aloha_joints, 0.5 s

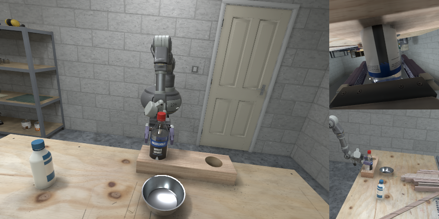R joints 48 65 6 99 -6 -58 -4, 544 -459 138, 76 -60 -27, 62 78 0, 94. Torso joints 317. Camera 986 -848 484, -70 63 -34, 65 76 9
[0.835, 1.140, 0.100, 1.726, -0.110, -1.016, -0.062, 1.00, 0.317]

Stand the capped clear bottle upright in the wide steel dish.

[0.834, 1.138, 0.100, 1.729, -0.110, -1.018, -0.062, 0.93, 0.317]
